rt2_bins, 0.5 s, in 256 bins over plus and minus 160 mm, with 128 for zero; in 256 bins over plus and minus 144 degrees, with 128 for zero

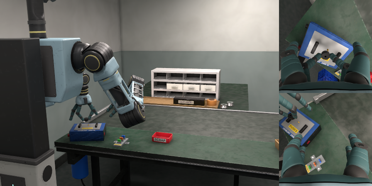R 527 -130 146, 32 55 -77, 84 -54 -4, 112, tips 19 -66 131, 19 66 131, -19 66 131, -19 -66 131. L 484 64 106, 6 1 -100, 73 -68 4, 112, tips 19 75 127, 19 -75 127, -19 -18 130, -19 18 130. Base. Camera -918 -730 591, 92 31 -22, 31 -95 -2

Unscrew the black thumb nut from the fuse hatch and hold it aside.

0 111 175 123 119 137 116 0 128 128 128 128 128 128 128 128 128 128 128 128 108 170 125 135 114 103 0 128 128 128 128 128 128 128 128 128 128 128 128 128 128 128
